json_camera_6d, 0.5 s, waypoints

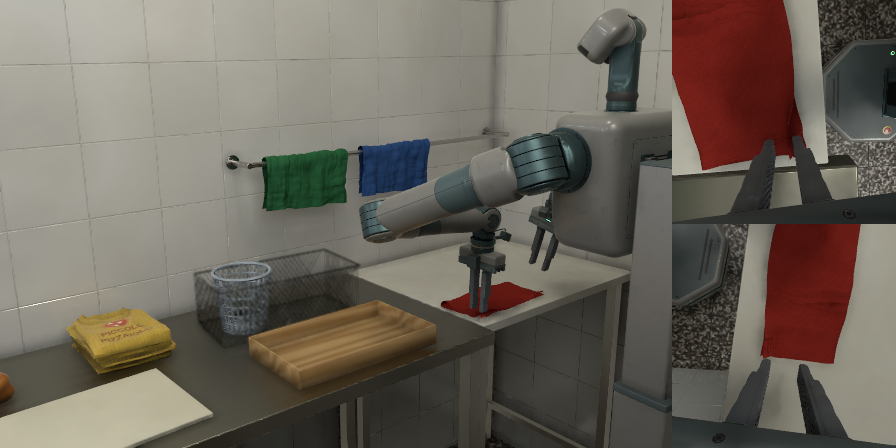R 623 120 2020, -14 89 43, -60 -42 68, 36. L 405 232 1873, 0 96 27, 62 21 -75, 24. Base. Camera 710, -2 -97 -24
{"right": {"position": [0.623, 0.120, 2.020], "rotation": [-0.785, 0.165, -0.597, -0.604, -0.419, 0.678], "gripper": 0.036}, "left": {"position": [0.405, 0.232, 1.873], "rotation": [0.783, -0.164, 0.600, 0.622, 0.212, -0.754], "gripper": 0.024}, "base": [0.000, 0.000, 0.000]}

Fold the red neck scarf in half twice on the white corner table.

{"right": {"position": [0.623, 0.121, 2.020], "rotation": [-0.785, 0.165, -0.597, -0.604, -0.418, 0.678], "gripper": 0.036}, "left": {"position": [0.406, 0.244, 1.875], "rotation": [0.783, -0.163, 0.600, 0.622, 0.211, -0.754], "gripper": 0.020}, "base": [0.000, 0.000, 0.000]}
